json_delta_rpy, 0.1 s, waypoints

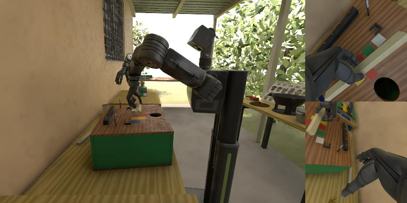R 596 -184 1173, 0 -1 -100, 35 94 -1, 81, tips 13 -10 103, 18 89 104, 3 90 105, -11 90 102, -24 88 86. L 425 82 1082, -55 -12 -83, -82 -12 56, 19, tips 13 -23 104, 20 -54 105, 5 -54 105, -9 -36 47, -18 -35 43. Base. Camera 238 896 1318, 12 -96 -25, -99 -13 2

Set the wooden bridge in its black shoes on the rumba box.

{"right": {"position": {"x": -0.1, "y": 0.1, "z": 0.1}, "rotation": {"roll": 0.6, "pitch": -0.1, "yaw": 0.0}}, "left": {"position": {"x": -3.1, "y": -24.2, "z": -32.1}, "rotation": {"roll": -0.3, "pitch": 2.4, "yaw": 3.8}, "grip": 0.06, "thumb": {"thumb_x": 1.9, "thumb_y": -22.6, "thumb_z": -8.0}, "index": {"index_x": -1.0, "index_y": 10.2, "index_z": -4.0}, "middle": {"middle_x": -0.5, "middle_y": 11.3, "middle_z": -4.7}, "ring": {"ring_x": 0.8, "ring_y": 0.6, "ring_z": -0.1}, "little": {"little_x": 0.6, "little_y": 0.9, "little_z": 0.7}}}
